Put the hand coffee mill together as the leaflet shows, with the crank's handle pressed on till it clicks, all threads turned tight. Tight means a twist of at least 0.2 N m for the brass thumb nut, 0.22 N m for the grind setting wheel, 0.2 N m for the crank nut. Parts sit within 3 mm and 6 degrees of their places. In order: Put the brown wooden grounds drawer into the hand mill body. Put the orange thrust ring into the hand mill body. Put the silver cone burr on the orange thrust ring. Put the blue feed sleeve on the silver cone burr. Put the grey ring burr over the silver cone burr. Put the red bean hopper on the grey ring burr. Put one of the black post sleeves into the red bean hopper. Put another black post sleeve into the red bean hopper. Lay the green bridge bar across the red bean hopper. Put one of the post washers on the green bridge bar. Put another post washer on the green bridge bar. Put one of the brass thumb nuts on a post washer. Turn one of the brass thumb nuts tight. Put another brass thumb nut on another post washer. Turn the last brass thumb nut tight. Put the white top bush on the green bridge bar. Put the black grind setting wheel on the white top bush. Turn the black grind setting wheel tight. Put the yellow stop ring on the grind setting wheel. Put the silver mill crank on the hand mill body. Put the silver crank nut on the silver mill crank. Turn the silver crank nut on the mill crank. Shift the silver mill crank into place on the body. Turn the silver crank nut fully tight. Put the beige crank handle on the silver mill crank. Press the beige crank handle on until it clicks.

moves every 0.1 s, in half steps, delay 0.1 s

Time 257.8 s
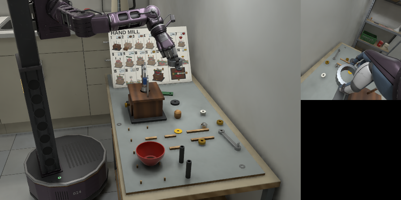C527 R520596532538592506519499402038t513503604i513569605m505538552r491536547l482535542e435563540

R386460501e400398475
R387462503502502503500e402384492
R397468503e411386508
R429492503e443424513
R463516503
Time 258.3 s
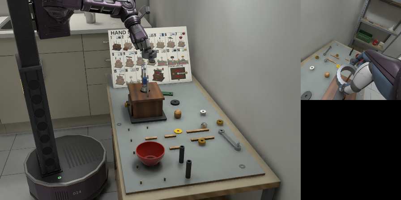C527 R495588532537593506518499402038t513503604i513569605m505538552r491536547l481535542e412538535

R490522502
hold
hold
R498496504
hold
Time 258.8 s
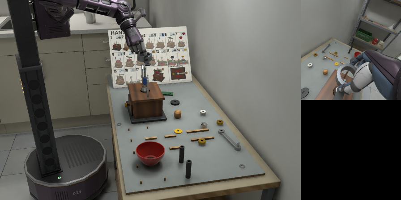C527 R493591532536593507518500402038t513503604i513569605m505538552r491536547l482535542e408534535

hold
hold
R502498503
hold
hold
hold
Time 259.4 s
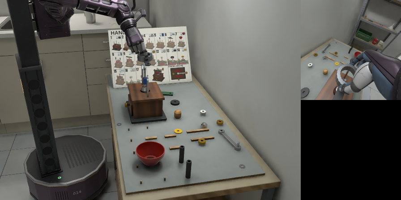C527 R493591532536593507518500402038t513503604i513569605m505538552r491536547l481535542e409535535

R501516504500500503500
R505536507496502505500
R505546507
R502540503
R498524504
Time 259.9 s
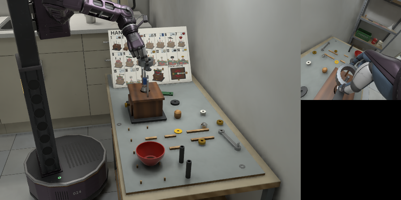C527 R494598532534594505517499402038t513503604i513569605m505538552r491536547l481535542e412537535

hold
hold
hold
R498496501501500502500
hold
hold
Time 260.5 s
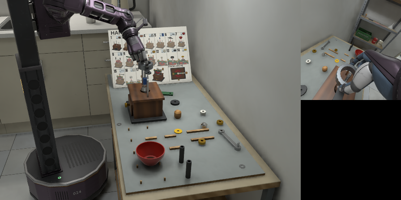C527 R494600533534594505517499402038t513503604i513569605m505538552r491536547l481535542e413538535

R500496503
R500498503
R498504504
R495506503
R495508503
R497506502498498501500
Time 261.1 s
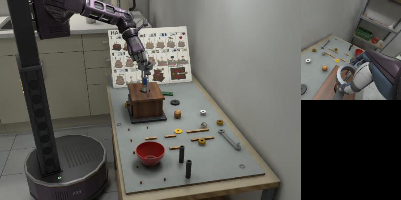C527 R493601533534594506517500402038t513503604i513569605m505538552r491536547l481535542e413538535

R500508503
R500508503
R500508503
R500508503
R500508503
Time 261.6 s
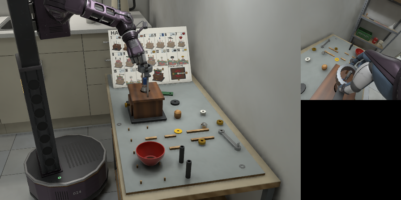C527 R493604533533594505518499402038t513503604i513569605m505538552r491536547l482535542e413539535

R500510503
R500508503
R500508503
R498508501t503522499
R497508502
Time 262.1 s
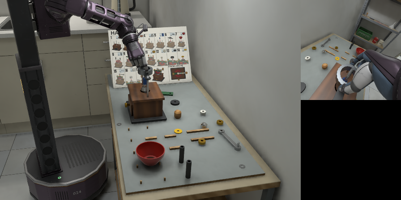C527 R493606533533594505518499402038t513503604i513569605m505538552r491536547l481535542e414540535

hold
hold
hold
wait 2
R500514503
R500532503
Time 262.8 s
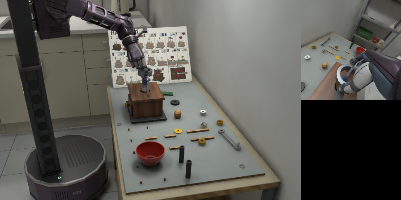C527 R493608533533594505518499402038t514503605i513569605m505538552r491536547l482535542e415540535

R501546502
R501550502
R500550503
R500550503
R500544503
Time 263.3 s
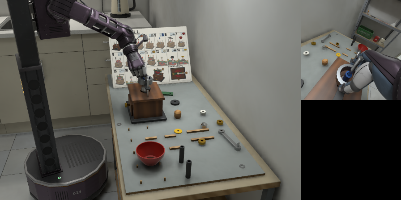C527 R493618533533594506518499402038t514503605i513569605m505538552r491536547l481535542e418545535

R500536503t501522498
R498522501
hold
hold
R500498503
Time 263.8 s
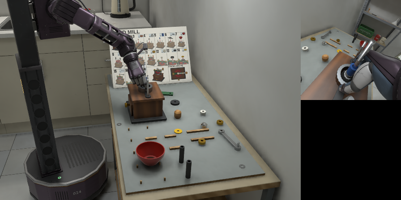C527 R493626533533594506518499402038t513503604i513569605m505538552r491536547l481535542e421548535

hold
Rt501511500i501489499
R500498503t500499500i500499500
Rt500498500i500502500
Rt500496500i500504500
Rt500494500i500510500m500499502r500500501l500500501
Rt500496500m500499506r500499504l501498504
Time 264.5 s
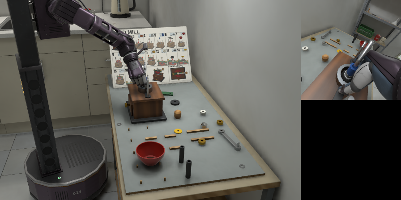C527 R493626533533594506518499402044t513499604i513572605m505538552r491536547l481535542e421548535

Rt500501500m500498506r500499503l500499503
Ri500501500m500499506r500499505l501498504
Rm500500504r500499504l500500503
Rm500500503r500499504
Rr500500502l500500501
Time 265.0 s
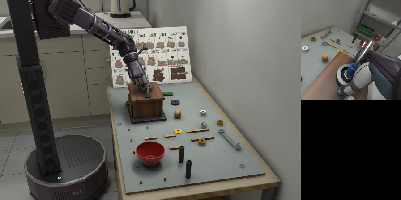C527 R493626533533594506518499402047t513499604i513580605m505536561r491534554l482533548e421548535

Rl500500501
Rr500500501
R500496503
R500476503l501500501
R500450503
R501420502
R500402503l500499501
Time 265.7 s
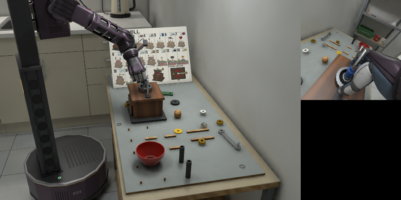C527 R493620533533594505518499402046t513499604i513580605m505536562r491534556l482533550e420546535

R500392503
R498396501
R501418502
R501442502
R501468502
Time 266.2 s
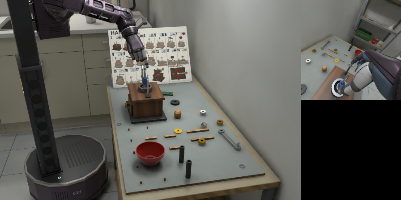C527 R493597533533594505518499402046t513499604i513580605m505536562r491534556l482533550e412537535

hold
hold
R500500503
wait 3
Rt500496500i500505499m499501505r500500501
Rt500486497i502515494m498511521r500501512l501499504
Rt498477491i504524488m498540534r498521536l499506524
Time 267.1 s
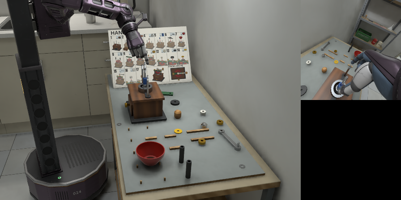C527 R493595533533594505518499402048t513498604i513581605m505536563r491534556l482533550e411536535

Rt498477487i505524486m498566524r496556538l495535537
Rt498483488i503516490m500563507r497575517l491566519
Rt501491492m501539494r500557496l491564497
Rl497540482
Rr501508495l501513489
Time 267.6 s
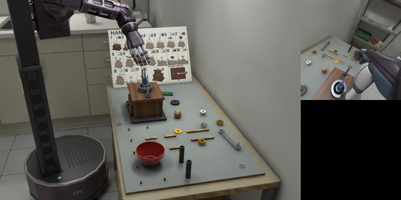C527 R493595533533594505518499402081t511470591i517609591m503607593r488603593l474591583e411536535

R500496503500498500500t501503502i500494505m500494504r501497504l504497503
R498484504501484502500t500510508i500490508m500494504r500491508l503496504
R496468508501464502500t500510508i500494504m500494504r500495504l501495505
R492450510500446503500t500504504i500495504m500495504r500494504
R489440512498436501500t500499499m500495504l500499501
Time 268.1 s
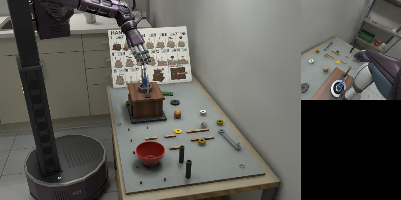C527 R493593533531595509528500404081t513476596i517602596m503605595r489603595l476598578e408534535

R491446511498442501500t500499499
R494458509500454500500t500502500l500501499
R499478506501474502500t500501500i500498500
Rt500501501i500499500
Rt501501501
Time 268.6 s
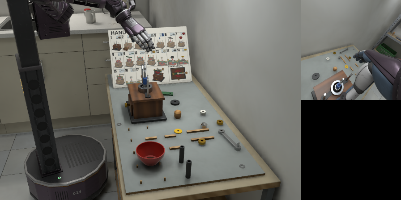C527 R491582535524595520564500423081t513478596i517599599m504600599r490600597l477596580e398530536

hold
R500498503t500501501
Rt499500500 B499498500
B497493500
B494484500
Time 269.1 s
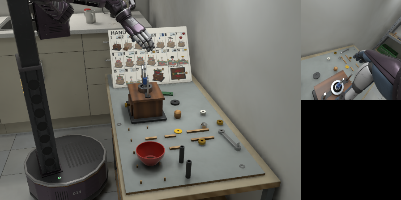C527 R491582535524595520565500424081t513479598i517599598m504600599r490600597l477596580e398530535

B490475500
R500502497500500500500 B486467501
R500502497 B483460501
B481454501
B479449501
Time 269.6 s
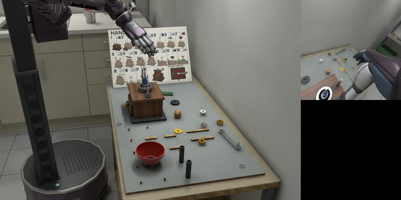C527 R492582518524595520565500424081t513479598i517599598m504600599r490600597l477596580e399531521

B477445501
B476441501
B476441501
B475440501
B475441501
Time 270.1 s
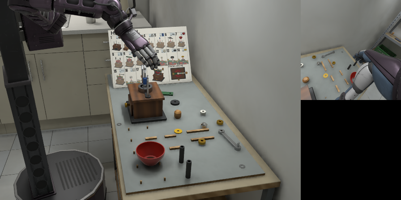C527 R494582487524595520565500424081t513479598i517599598m504600599r490600597l477596580e401531490

B477444501
B478447501
B480451501
B482456501
B485464500
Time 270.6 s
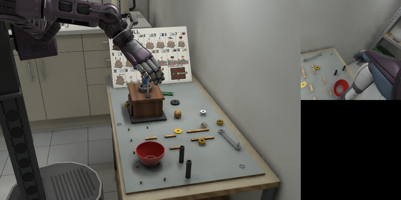C527 R496582457524595520565500424081t513479598i517599598m504600599r490600597l477596580e403530459

B488471500
B491479500
B495487501
hold
hold
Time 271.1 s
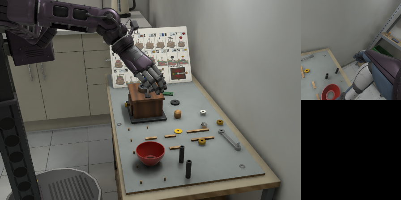C527 R497582444524595521565500424081t513479598i517599598m504600599r490600597l477596580e404530444

hold
hold
hold
hold
hold
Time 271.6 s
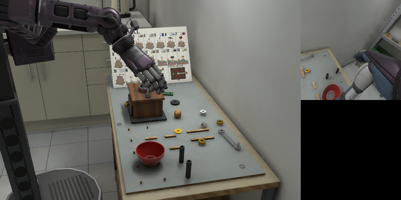C527 R497582444524595521565500424081t513479598i517599598m504600599r490600597l477596580e405531444

hold
R501526504500498500500
R502556506500496500500
R503590508500492500500
R504608509500490500500
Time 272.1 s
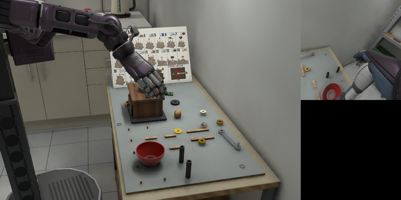C527 R497589445523595521567500425081t513479598i517599598m504600599r490600597l477596580e405532443

R505618511500490500500
R504620512500490500500
R502620510498490501500
R504618509498490501500
R504616509498490501500
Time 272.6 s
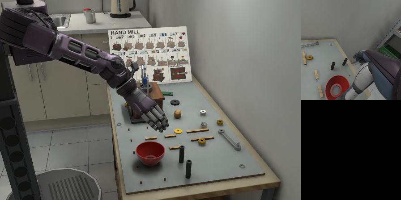C527 R498617447521595523573500432081t513479598i517599598m504600599r490600597l477596580e413542441

R504612509499492498500
R501590509499492498500
R501564509
R501534504
hold
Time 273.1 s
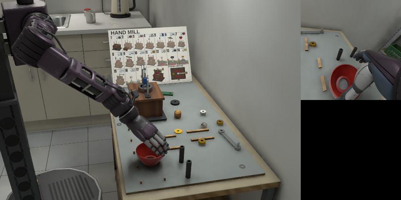C527 R499639448520595524577500436081t513479598i517599598m504600599r490600597l477596580e421554440

hold
hold
R496512501
R493526500
R494534502
R498530501
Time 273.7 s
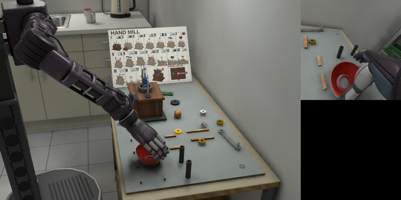C527 R498642448520595524577500436081t513479598i517599598m504600599r490600597l477596580e423556440

R501518502
hold
R498500501
Rt500503502i500495503m500495503r500494503l500496503
Rt500505503
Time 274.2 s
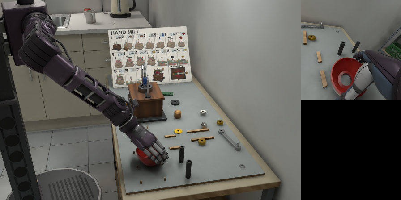C527 R498647448520595524577500436081t513479598i517599599m504600599r490600597l477596580e424559441

Ri500495503m500495503r500495503l500492506
Ri500495503m500495503r500496503l500493504
Rt500502501i501495503m500495503r500496502
Rt500503501m500495502r500495502
Rt500498499i500499500m500494501r500494501l499501500
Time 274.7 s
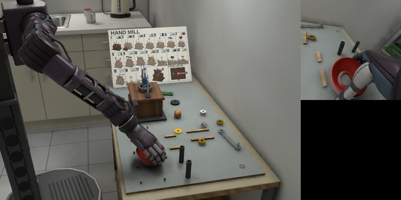C527 R498646448520595524577500436081t512483600i518592603m504591605r490591601l477585587e424559441

Rm500495500l499502499
Rt500505502i499495502m499500500r500496500l500499501
Rt500514504i500494502m500501500
Rt500520505i500492502m500499500
Rt499517504i500491503m501496501
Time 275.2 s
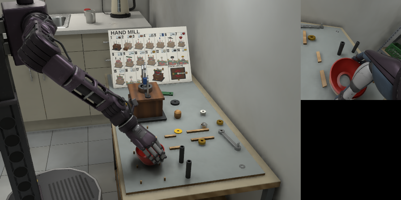C527 R498646448520595524577500436081t513484601i518591603m503590605r490585602l477584588e424558441

Rt498512503i499488504m501492501r500495501
Ri499487504
hold
hold
R500476503i499489503m500495501r500497501
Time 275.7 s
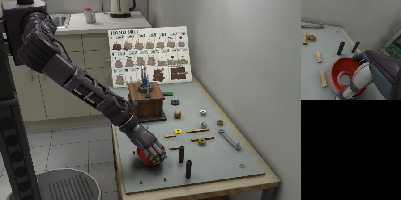C527 R498646448520595524577500436081t513486602i518591603m503590605r490585602l477584588e424558441

R500448503
R500412503
R499390506500498500500
R499380516500494500500
R500384532500490500500
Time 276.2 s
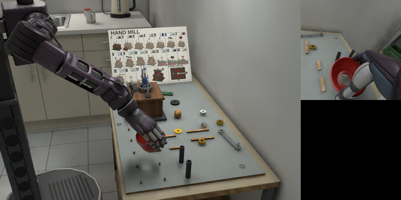C527 R498629448520595524577500437081t513486602i518591603m503590605r489586602l477584588e418551440

R500394553500482500500
R500404573500474500500e480456509
R501424592500468500500t498513502m501494501r501497500e491470508
R501440604502466499500
R500452612503462500500
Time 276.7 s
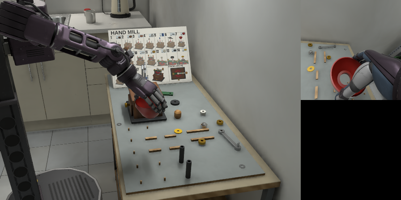C527 R498607464515595526588500452081t513487602i518592603m503591605r489586602l477584588e412538442

R499456615503462500500t497510502m501492501r500495501
R499458615500460500500
R501458616500460500500
R501458616502460499500
R501458616502462499500
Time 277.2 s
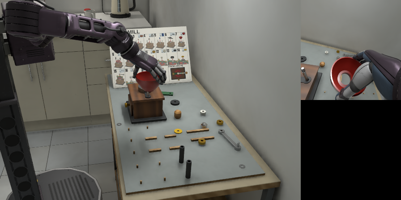C527 R497596491505595530598500482081t512487602i518592603m503591605r489587602l477584588e417537443

R501456616502462499500
R501458616500460500500
R501458616500460500500
R500460612503462500500e616654541
R502462608503464500500e618646569
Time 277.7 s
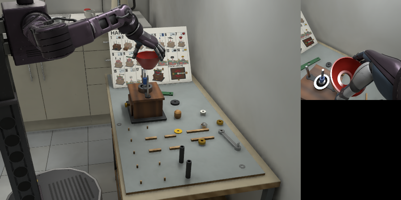C527 R496586518496595530599500515081t512487602i518592603m503591605r489586602l477584588e434552446

R501466607502464499500e606584582
R498488582499474498500t498510502i499488504r501495501e561526550
R496514544499486498500e517494515
R496522512e495492493
Re493494493
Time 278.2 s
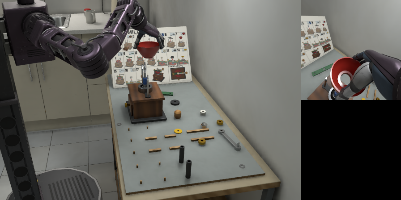C527 R496585536490595529594500535081t512487602i518593603m503591605r490586602l477584588e453570458

hold
hold
hold
hold
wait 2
R497498502t499509502i498486504m502492502
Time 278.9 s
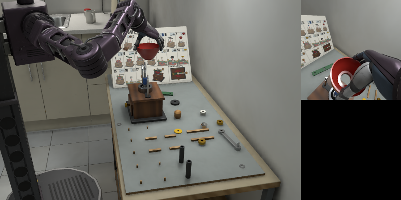C527 R496585536490595529594499535081t512487602i518593603m503591605r490586602l477584588e453570458

hold
hold
hold
R485512493501500502500
R475528488503500505500
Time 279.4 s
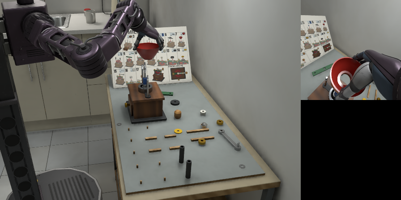C527 R496585536490595529594499535081t513486602i518592603m504590605r490586602l477584588e453570458

R476546490
R488556496
R496564501
R500566503
R498566501
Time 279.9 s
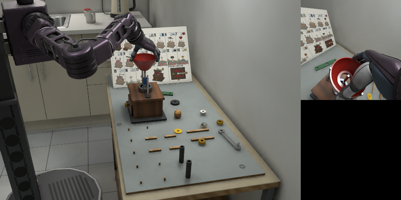C527 R492597534488594531594501535081t513486602i518592603m504590605r490586602l477584588e447569453

R498562501
R498556501
R498548501
R500530503
hold
